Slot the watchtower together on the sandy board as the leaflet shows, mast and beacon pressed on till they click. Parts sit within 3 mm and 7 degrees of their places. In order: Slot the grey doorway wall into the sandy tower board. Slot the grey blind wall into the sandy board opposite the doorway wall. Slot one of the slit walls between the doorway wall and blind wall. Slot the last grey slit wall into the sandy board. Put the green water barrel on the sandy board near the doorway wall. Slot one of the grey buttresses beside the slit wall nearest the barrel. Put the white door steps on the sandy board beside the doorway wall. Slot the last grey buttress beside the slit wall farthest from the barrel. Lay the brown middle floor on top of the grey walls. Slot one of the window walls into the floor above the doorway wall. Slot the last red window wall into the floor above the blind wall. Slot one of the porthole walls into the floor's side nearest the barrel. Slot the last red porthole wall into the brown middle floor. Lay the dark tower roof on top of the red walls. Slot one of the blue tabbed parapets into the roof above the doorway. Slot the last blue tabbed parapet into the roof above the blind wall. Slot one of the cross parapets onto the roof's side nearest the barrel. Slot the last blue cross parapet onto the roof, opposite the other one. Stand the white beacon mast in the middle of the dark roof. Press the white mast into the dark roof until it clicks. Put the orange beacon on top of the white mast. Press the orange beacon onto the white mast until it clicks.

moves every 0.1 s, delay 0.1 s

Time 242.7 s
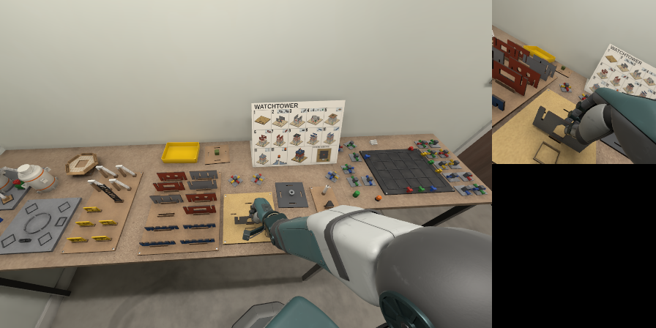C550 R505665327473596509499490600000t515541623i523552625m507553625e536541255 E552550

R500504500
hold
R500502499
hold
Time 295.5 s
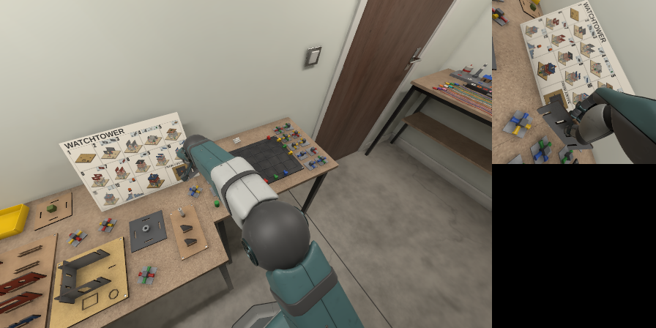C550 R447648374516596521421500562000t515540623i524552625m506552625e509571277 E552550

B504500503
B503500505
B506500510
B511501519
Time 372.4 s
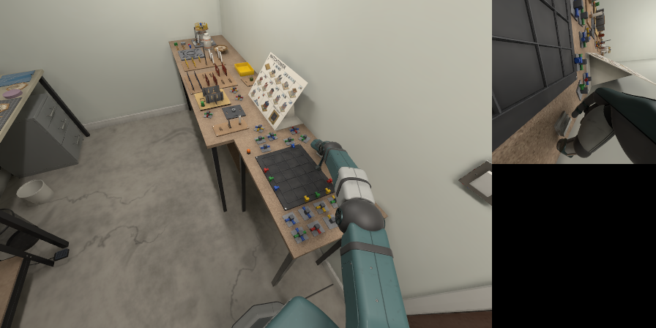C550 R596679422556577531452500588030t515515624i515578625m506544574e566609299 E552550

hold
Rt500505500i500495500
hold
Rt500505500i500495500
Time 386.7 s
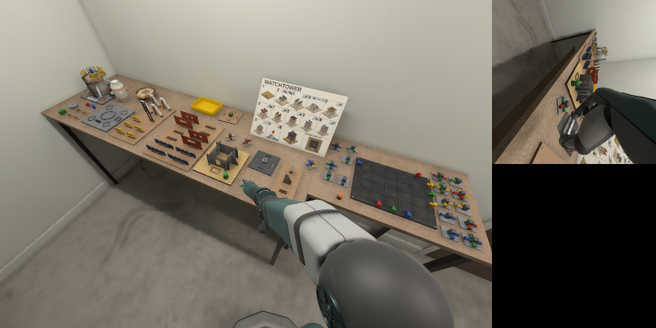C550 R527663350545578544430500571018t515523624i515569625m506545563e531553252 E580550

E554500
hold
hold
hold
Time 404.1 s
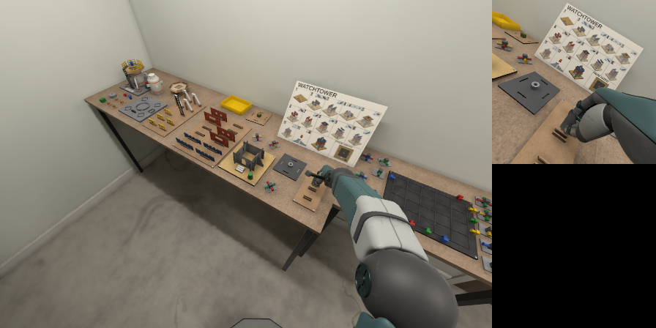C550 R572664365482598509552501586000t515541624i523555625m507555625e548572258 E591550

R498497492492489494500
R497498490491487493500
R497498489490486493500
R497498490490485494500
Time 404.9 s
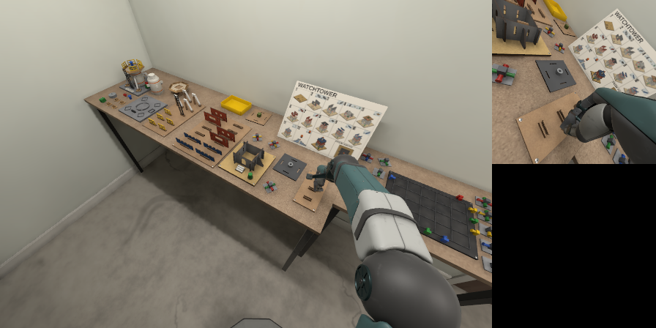C550 R571662356503598480516519597000t515541624i523555625m507555625e547571259 E591550

R497499489491485496500
R497499489491485496500
R497499489491484496500
R497499489491483497500
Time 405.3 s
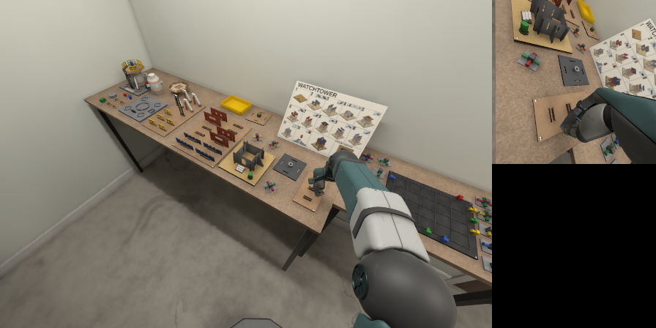C550 R570662351513595471497530595000t515541624i523555625m507555625e546572259 E591550

R497499488491483497500
R497499488492484498500
R497498488492484498500
R498498488492483499500
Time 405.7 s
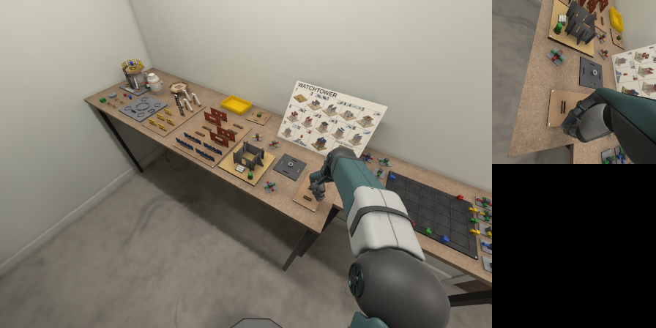C550 R569661345527589463473544586000t515541624i523555625m507555625e546573260 E591550

R498498488492483499500
R497498488492483499500
R497498488492483500500
R497498488492483500500
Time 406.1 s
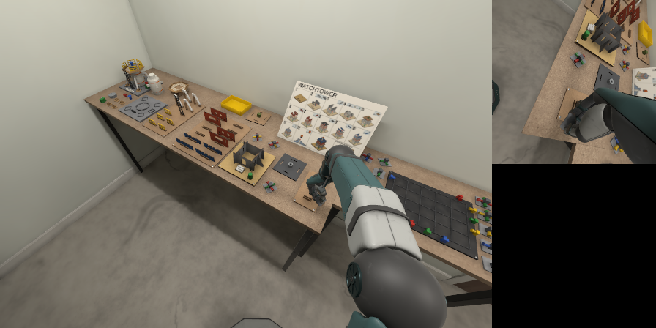C550 R568660340539584462453554570000t515541624i523555625m507555625e545573260 E591550

R498497487492483501500
R498497487492483501500
R497497487492484502500
R497498487492484502500
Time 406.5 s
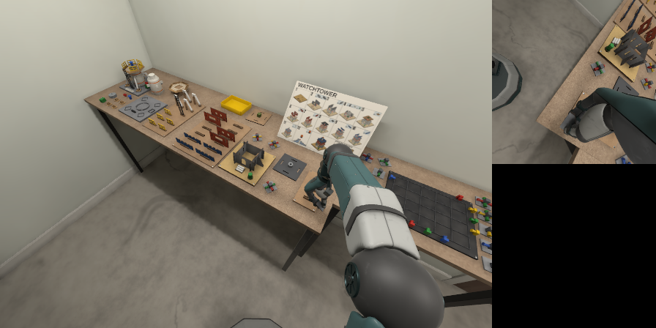C550 R568659335547580463439559552000t515541624i523555625m507555625e544573260 E591550

R498497487493483502500
R498497487493483503500
R498497487493483503500
R498498487493483504500
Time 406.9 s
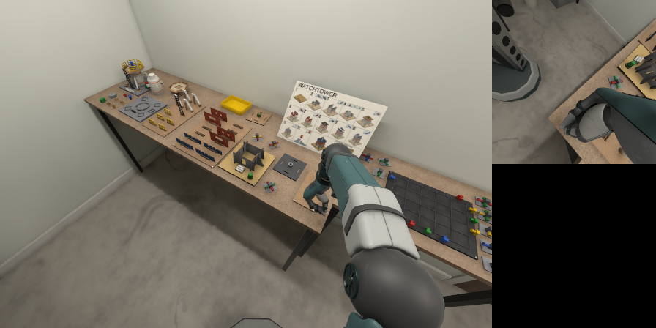C550 R567658330553578468426561528000t515541624i523555625m507555625e544572260 E591550

R499497487493483504500
R499497487493484505500
R498497487493484505500
R498497487493484506500
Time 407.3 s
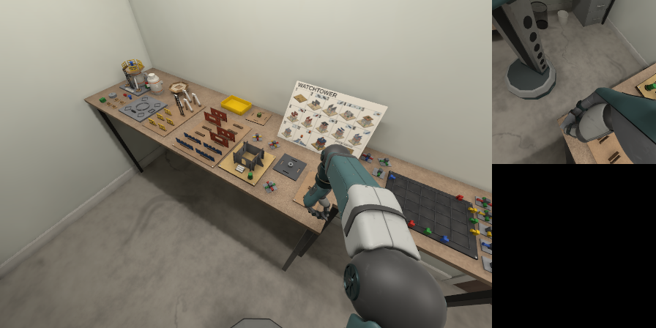C550 R567657325556579474419558502000t515541624i523555625m507555625e543571259 E591550

R498496487493484506500
R499496487493484507500
R499497487493484507500
R499497486494485507500
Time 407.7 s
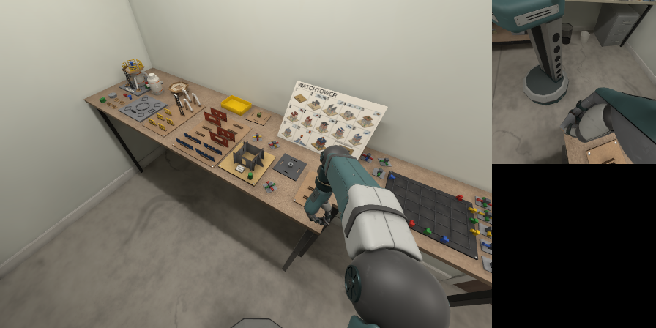C550 R566655319554582480417548472000t515541624i523555625m507555625e543570258 E591550

R499497486494485508500
R499496487493485509500
R499496487493485509500
R499497487494485510500
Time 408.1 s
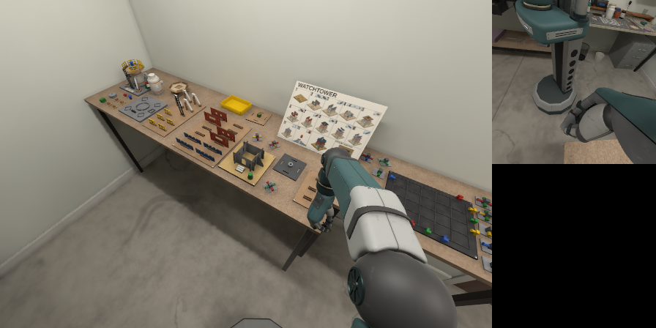C550 R565654313547587484421534449000t515541624i523555625m507555625e543569258 E591550

R499497486494485510500
R499497488495487510500
R500498493497492506500
hold
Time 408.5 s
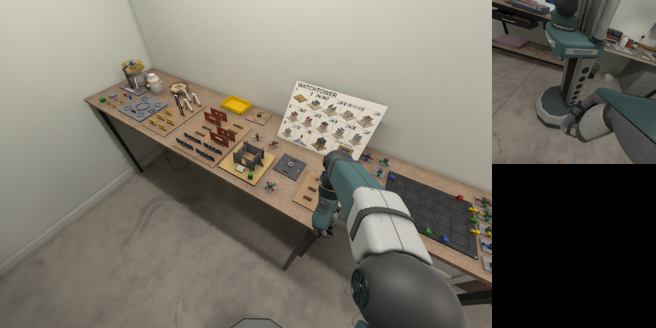C550 R564653308538592486430519431000t515541624i523555625m507555625e544568257 E591550

R499500499
hold
R500499499499499501500
R500498495497495505500
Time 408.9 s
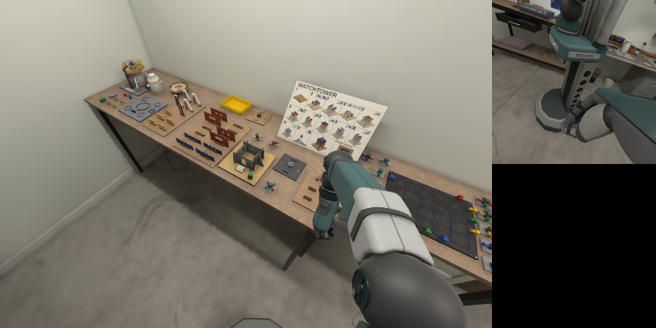C550 R564653307537592486430518431000t515541624i523555625m507555625e544568257 E591550

R500498490496490509500
R500497487495487511500
R500496487495488512500
R500497490496491510500
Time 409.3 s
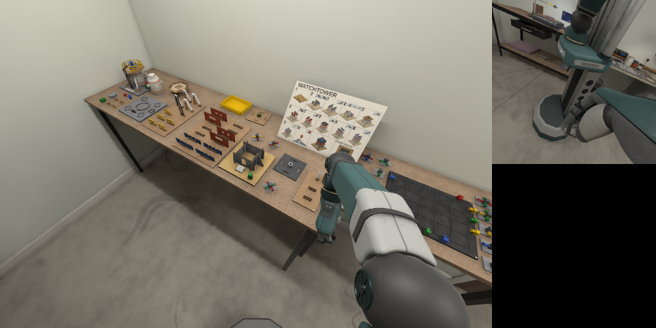C550 R564652303526595485440504420000t515541624i523555625m507554625e545567256 E591550

R500498494497494507500
R500499497
R500500499500499501500
Rt501516494
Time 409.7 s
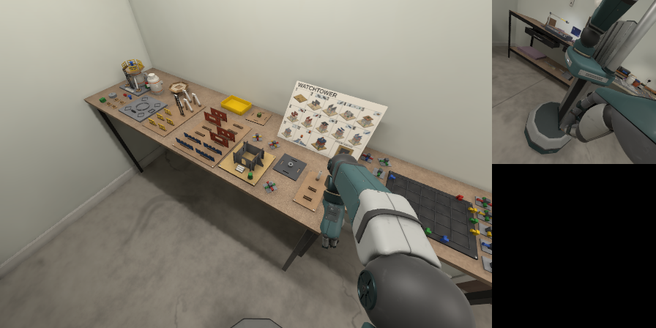C550 R564651301520597483447496416000t515541624i523555625m507554625e545567256 E591550

hold
B500500499
B500500495
B500500486
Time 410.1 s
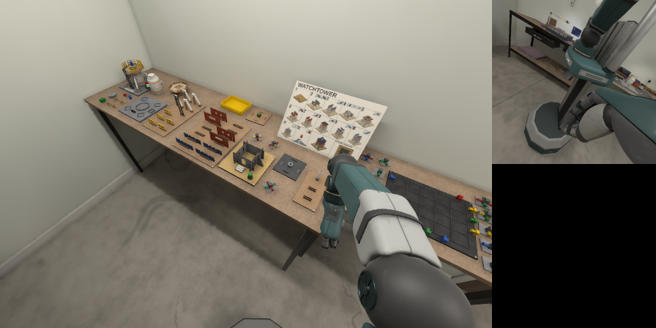C550 R564651301519597484447496415000t515541624i523555625m507554625e545567256 E591550

B500500476
R501500499 B500500466
B500500458
B500500449
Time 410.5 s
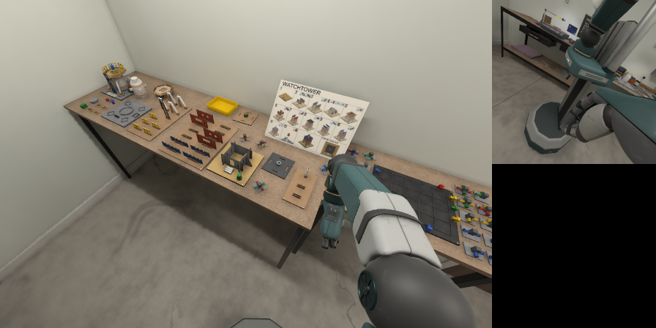C550 R564651301519597484447496415000t515541624i523555625m507554625e545567256 E591550

B500500442
R501500499 B500500435
B500500430
B500500426
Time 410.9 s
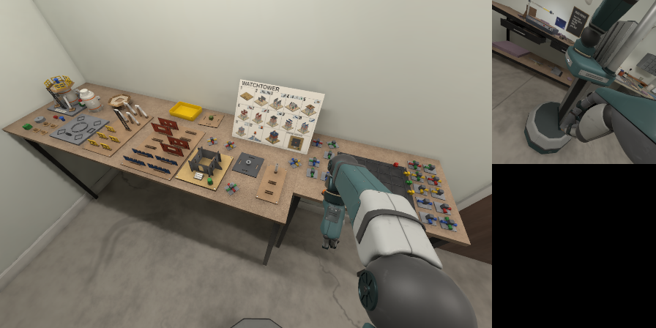C550 R564651300519597484447496415000t515541624i523555625m507554625e544567257 E591550

B500500422
R501499500 B499500420
B499500420
B500500420
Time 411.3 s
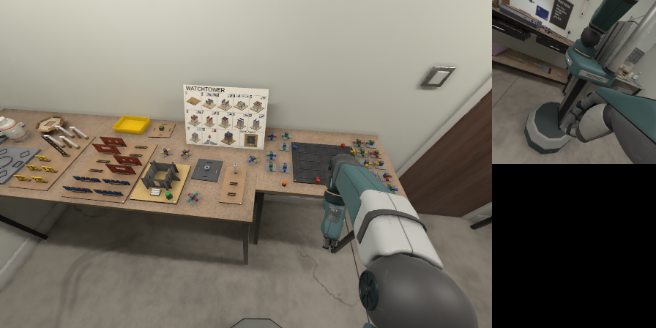C550 R564651301519597484447496416000t515541624i523555625m507554625e546567256 E591550

B500500421
B500500423
B500500428
B500500433
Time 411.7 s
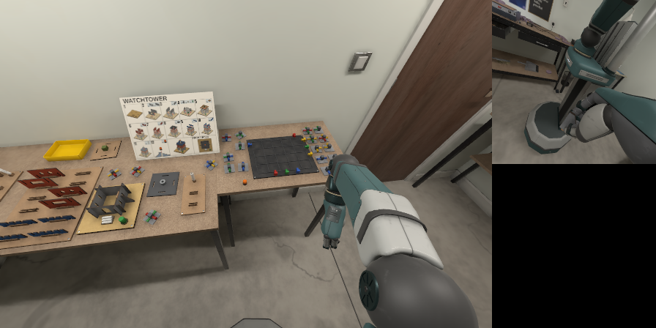C550 R564651301519597484447496416000t515541624i523555625m507554625e544567257 E591550

B499500440
R499500500 B499500447
R498500500 B500500455
B500500463
